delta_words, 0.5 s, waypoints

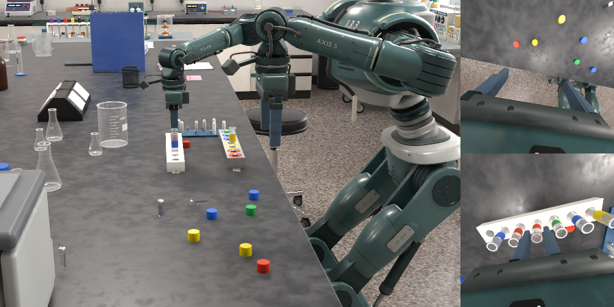R -164 530 1984, 1 100 1, -10 -1 100, 26. L 79 360 1327, 0 100 1, -9 -1 100, 110. Base. Camera 613, 0 29 96, 100 0 0

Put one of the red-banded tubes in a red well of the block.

R up 17 tipaway 0 close 15 L right 0 B500500500
